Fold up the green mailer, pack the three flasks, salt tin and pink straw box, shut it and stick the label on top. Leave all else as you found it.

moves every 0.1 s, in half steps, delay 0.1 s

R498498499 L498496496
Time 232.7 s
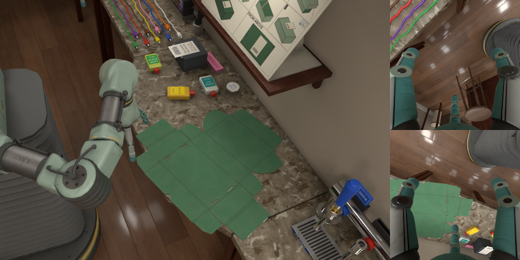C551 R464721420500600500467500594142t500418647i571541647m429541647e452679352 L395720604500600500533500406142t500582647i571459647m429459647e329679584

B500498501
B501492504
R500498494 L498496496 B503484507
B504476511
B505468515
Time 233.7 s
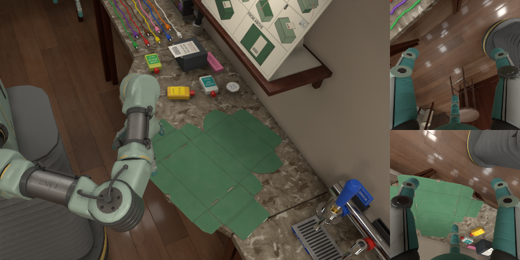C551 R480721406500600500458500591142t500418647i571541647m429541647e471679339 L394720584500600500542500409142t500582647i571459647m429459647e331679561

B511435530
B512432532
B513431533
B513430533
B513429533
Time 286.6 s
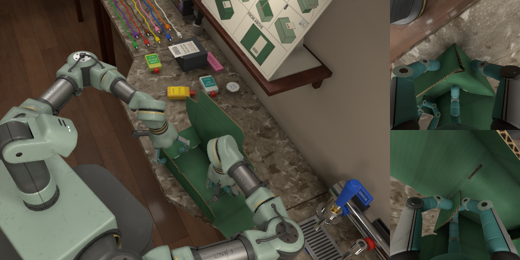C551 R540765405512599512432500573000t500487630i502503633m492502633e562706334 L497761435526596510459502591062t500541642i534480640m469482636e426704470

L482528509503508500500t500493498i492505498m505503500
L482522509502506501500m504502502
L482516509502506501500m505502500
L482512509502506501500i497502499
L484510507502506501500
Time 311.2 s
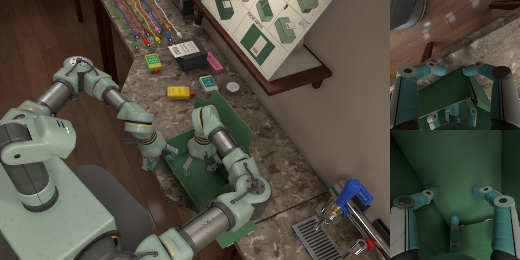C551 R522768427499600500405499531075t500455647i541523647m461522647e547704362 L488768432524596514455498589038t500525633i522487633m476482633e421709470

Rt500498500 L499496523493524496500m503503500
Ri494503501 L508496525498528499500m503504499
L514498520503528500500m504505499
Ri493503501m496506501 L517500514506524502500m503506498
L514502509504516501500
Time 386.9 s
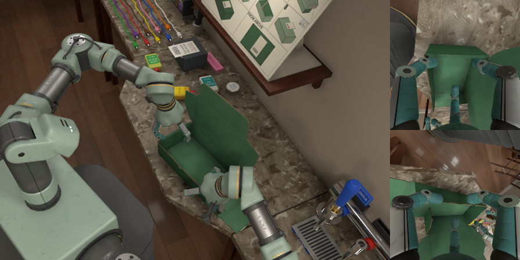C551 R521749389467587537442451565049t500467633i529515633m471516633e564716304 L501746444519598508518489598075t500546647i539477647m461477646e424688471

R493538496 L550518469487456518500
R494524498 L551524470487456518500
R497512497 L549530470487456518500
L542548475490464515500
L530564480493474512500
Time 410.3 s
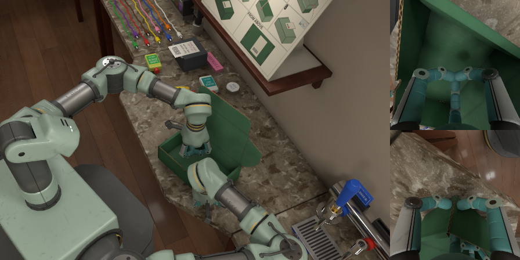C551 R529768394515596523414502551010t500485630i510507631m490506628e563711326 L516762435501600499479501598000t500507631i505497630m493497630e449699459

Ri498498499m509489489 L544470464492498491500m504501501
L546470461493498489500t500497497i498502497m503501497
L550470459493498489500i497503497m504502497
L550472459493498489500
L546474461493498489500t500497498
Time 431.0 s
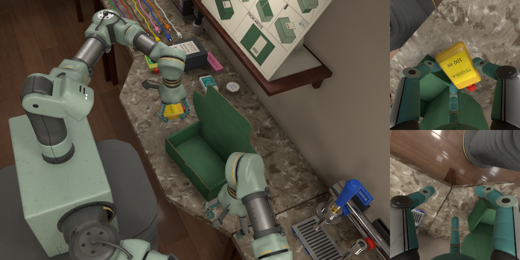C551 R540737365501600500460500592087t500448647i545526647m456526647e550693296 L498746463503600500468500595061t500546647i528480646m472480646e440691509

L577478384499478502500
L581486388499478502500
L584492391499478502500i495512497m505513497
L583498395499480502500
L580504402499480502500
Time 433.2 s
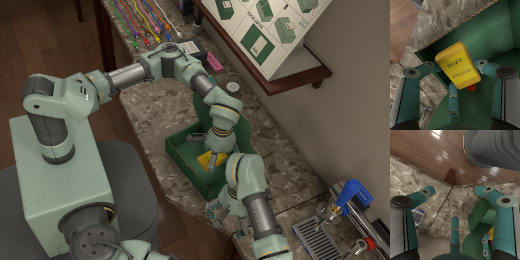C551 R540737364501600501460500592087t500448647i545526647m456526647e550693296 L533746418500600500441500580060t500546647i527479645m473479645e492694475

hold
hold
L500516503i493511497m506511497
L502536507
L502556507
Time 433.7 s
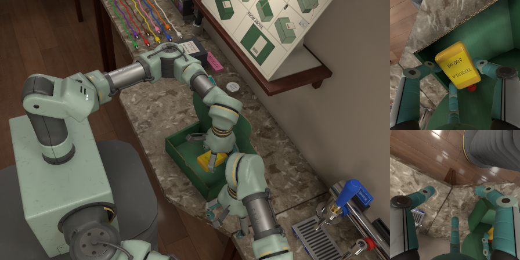C551 R540737364501600501460500592087t500448647i545526647m456526647e550693296 L533747418500600500441500580060t500546647i527480645m473479645e492695475

L500564506
L499566502i493509497m508509497
L499560502
L497552500
L497544500
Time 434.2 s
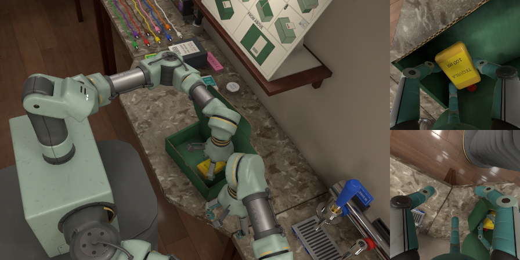C551 R540737364501600501460500592087t500448647i545526647m456526647e550693296 L534760419500600500440500580060t500546647i527479645m473479645e491703475

L497534500
L497524500
L497514500
hold
hold
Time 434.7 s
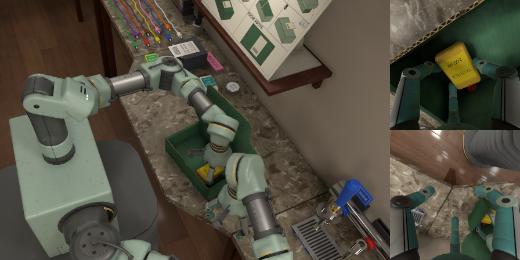C551 R540737364501600501460500592087t500448647i545526647m456526647e550693296 L534766419500600500440500580060t500546647i527479645m473479645e490708475

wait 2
Lt500491499i496505499m504505499
Lt500501500i499500500m501500500
Lt500502500i501499500m499499500
Lt500503500i503499500m497499500
Lt500503500i504499500m496499500
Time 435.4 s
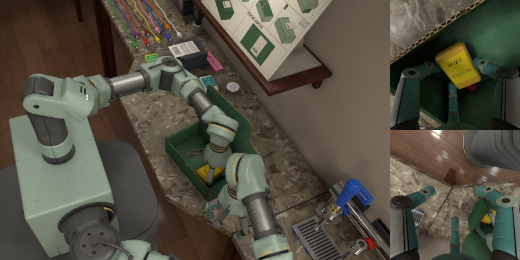C551 R540737364501600501460500592087t500448647i545526647m456526647e550693296 L534767419500600500440500580063t500548647i527478645m473478645e490708475

Lt500507500i513495501m488495501
Lt500508500i515495501m485495501
Lt500504500i514496501m486496501
Lt500499499m491499500
Lt500497500i504500500
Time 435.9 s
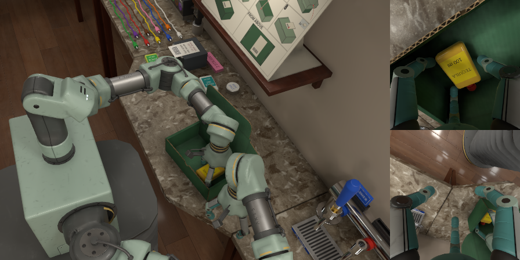C551 R540737364501600501460500592087t500448647i545526647m456526647e550693296 L534766419500600500440500580089t500556647i543473647m457473647e490708475

L497482500
L497456500m499500500
L492426506501504498500i501500500
L481404516501510498500
L463406529501520498500
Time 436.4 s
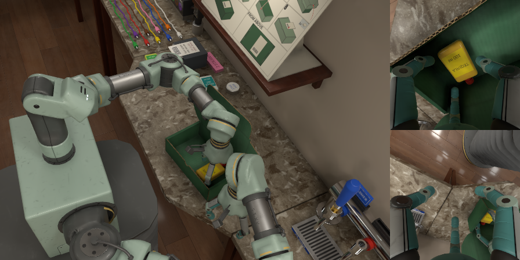C551 R540737364500600501460500592087t500448647i545526647m456526647e550693296 L533760419500600500441500581090t500553647i545474647m455473646e491705475

L442424548501532496500
L424446562502542494500
L417462571502548494500
L418470575502550494500
L423478582504552495500
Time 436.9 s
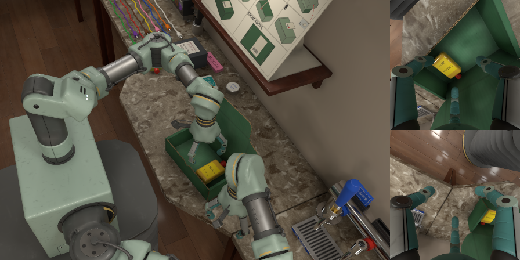C551 R540737364501600501460500592087t500448647i545526647m456526647e550693296 L521747430504600501463501593090t500553647i546473647m455473646e482694486

L431484588505552494500
L439490595507550495500
L446496601507550495500e390476562
L455500606507550495500
L461508611507550495500
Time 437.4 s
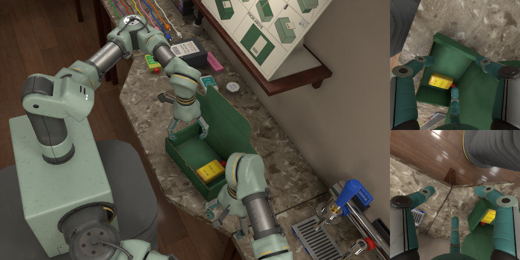C551 R540737364501600501460500592087t500448647i545526647m456526647e550693296 L509745448509600502497498600090t500553647i546473647m455473646e462689501

L467514611507550495500
L472524610508550496500
L477532608508552496500
L482542605510552498500
L486552601510550498500
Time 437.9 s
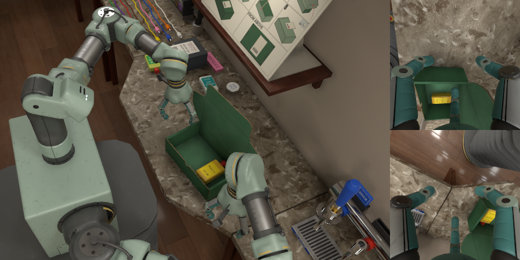C551 R540737365501600500460500592087t500448647i545526647m456526647e550693296 L504749471513599502532494595090t500553647i546473647m455473646e440689509

L493558599511550499500
L498560598511550499500
L511554598510550501500
L524544602510550503500
L541528603508550506500
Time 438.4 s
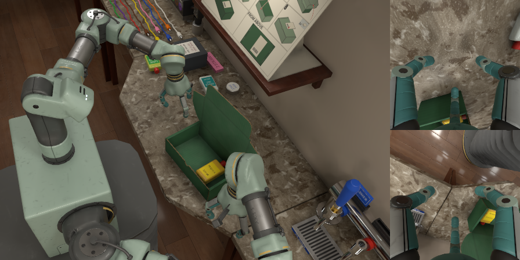C551 R540737365501600500460500592087t500448647i545526647m456526647e550693296 L505762493514599504565488575090t500553647i546473647m455473646e430693511

L557510606505550510500e559492492
L570492603502548513500e582482483
L578478600500546513500
L577474591500542513500
L572472582500536513500
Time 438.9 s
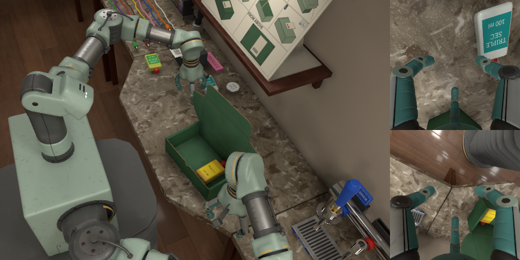C551 R540737365501600500460500592087t500448647i545526647m456526647e550692296 L516762512507600502585493553090t500553647i546473647m455473646e440691509

L566472571499530510500
L556474560498526509500
L542484546499520507500
L526500528500514503500
L512510513
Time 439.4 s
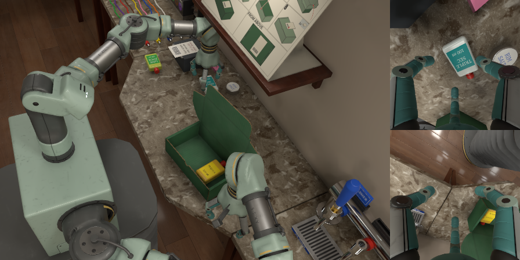C551 R540737365501600500460500592087t500448647i545526647m456526647e550692296 L528758525500600499594500535090t500553647i546473647m455473646e461689501

hold
hold
hold
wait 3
L498498496
hold
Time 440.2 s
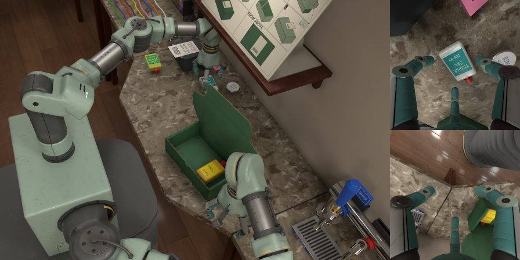C551 R540737365501600500460500592087t500448647i545526647m456526647e550692296 L530760526500600500594500533090t500553647i546473647m455473646e464691499

L498496496
L498496496
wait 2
L498514496t500504500i504498500m496498500
L500532494
L500542494
L498538496
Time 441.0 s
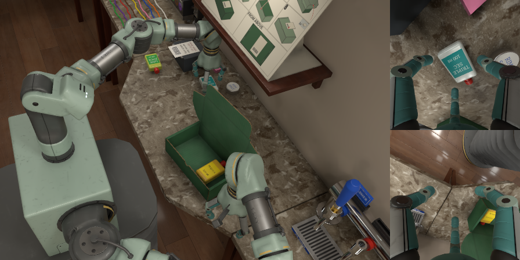C551 R540737365501600500460500592087t500448647i545526647m456526647e550692296 L530763526500600500594500533096t500556647i549472647m452472646e465692499

L497524497
hold
hold
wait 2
Lt500491500i493504500m508505500
Lt500487500i490506500m511506500
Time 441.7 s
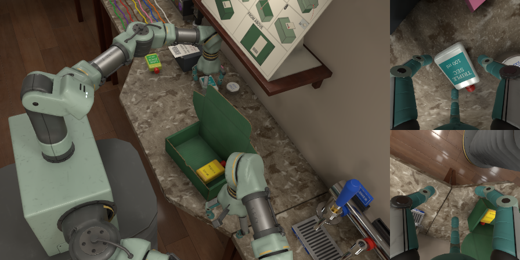C551 R540737365501600500460500592087t500448647i545526647m456526647e550692296 L530768526501600500594500533098t500557647i549472647m451472646e465695499

Li490506500m511506500
Lt500489500i490506500m510506500
Lt500499500i497501500m502502500
Lt500494499i492505499m507505499
Lt500488497i487509497m513509497
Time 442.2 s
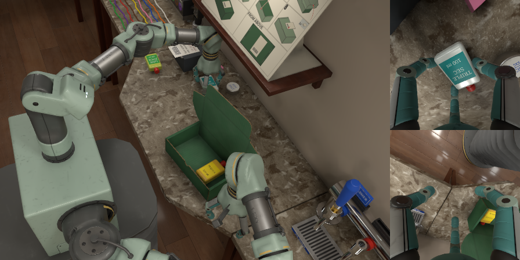C551 R540737365501600500460500592087t500448647i545526647m456526647e550692296 L530768526500600500594500533074t500546647i539477647m462477647e465695499

Lt500486497i487510497m514510497
Lt500482496i486512496m515512496
Lt500481496i489512497m511512497
Lt500483497i491512497m509513497
Li492512497m508513497
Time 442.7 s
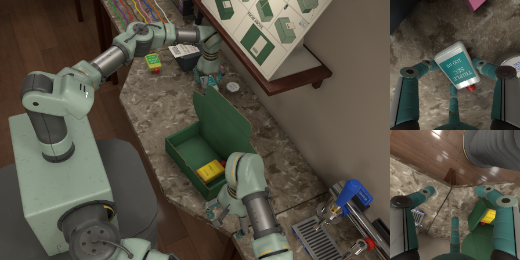C551 R540737365501600500460500592087t500448647i545526647m456526647e550692296 L530768526501600500594500533065t500545647i532479646m469479646e465695499

hold
Li493513497m507514497
L498492499
L498478499
L495464493500498500500t500482496i494513497m506514497
L478462476500488500500
L458472457500476500500i495513497m505514497
L437488439500464500500
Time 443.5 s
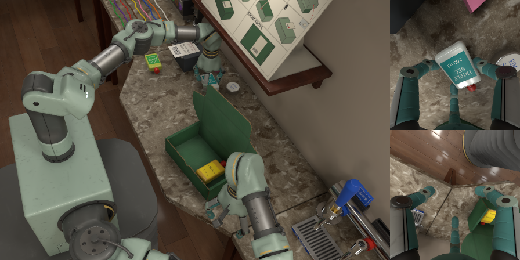C551 R540737365501600500460500592087t500448647i545526647m456526647e550692296 L529764524500600500593500536065t500546647i532480646m468480646e461692501

L427498428500456500500i496513498m505514497
L422504421500452500500i488508496m513509496
L422502419500450500500
L425494416500450500500
L426484417500450500500i492510497m511512496
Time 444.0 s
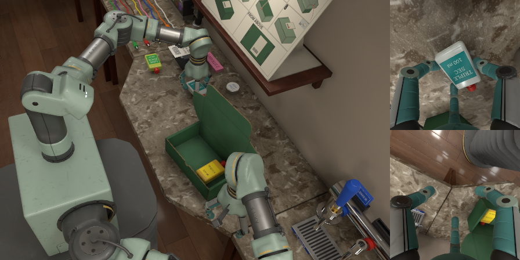C551 R540737365501600500460500592087t500448647i545526647m456526647e550692296 L516764512500600501580499560063t500546647i529479645m470478646e446691507

L429472417498450499500m508512497
L432464416497450500500
L436456415497450500500
L440452416499452502500i494512498m507513497
L452450415500452500500
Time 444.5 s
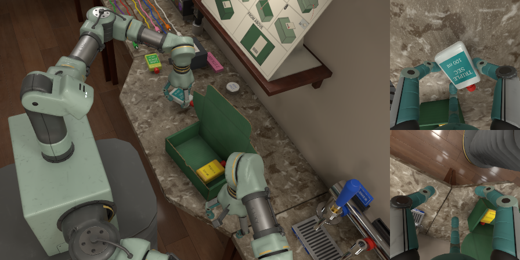C551 R540737365501600500460500592087t500448647i545526647m456526647e550692296 L502759496501600500555499583061t500545647i528479645m472479645e433690511

L462450415500450500500
L473452414499450502500
L483452415499450502500e528484495
L495456412499452502500i495512497m506514496e547484490
L507458411500452500500e561482486
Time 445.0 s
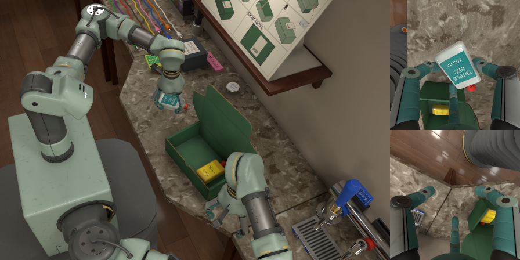C551 R540737365501600500460500592087t500448647i545526647m456526647e550692296 L495750479501600500524500597061t500546647i528479645m471479645e432688511

L519466412500450500500
L529472412500450500500
L542482413499450502500
L549488413499450502500
L557494414500450500500i496512497m505514497
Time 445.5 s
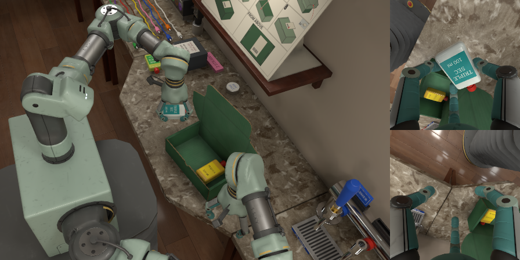C551 R540737365501600500460500592087t500448647i545526647m456526647e550693296 L499744462500600500490500600061t500546647i528480645m471480645e446686507

L561498415498452499500
L562502417498454499500
L563504422498456499500
L555506431500460500500
L550506440500466500500i497512498m504514497
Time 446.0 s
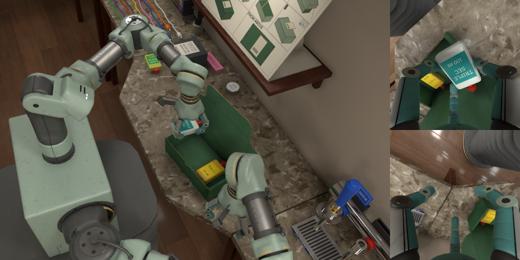C551 R540737364501600500460500592087t500448647i545526647m456526647e550693296 L512744444500600500456500590061t500546647i528480645m471480645e469689496

L541506451500472500500
L534504463498478499500
L522502477500486497500
hold
hold
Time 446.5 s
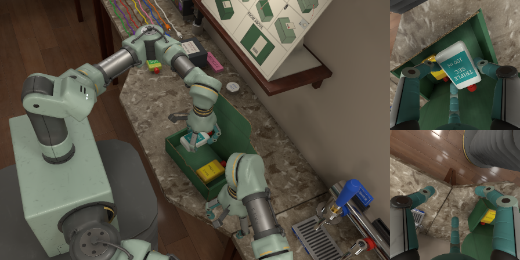C551 R540737364501600500460500592087t500448647i545526647m456526647e550693296 L520746436500600500442500581062t500547647i528480645m471480645e476691491

Li498512498m503514497
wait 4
L496498502
hold
hold
hold
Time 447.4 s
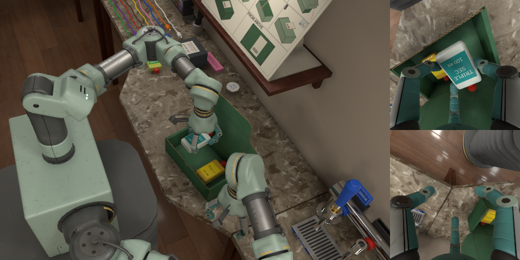C551 R540737364501600500460500592087t500448647i545526647m456526647e550693296 L520746435500600500441500581062t500547647i529481645m471481645e477691491

hold
L504516501
L506534502
L506556502
L504564501
L500566500
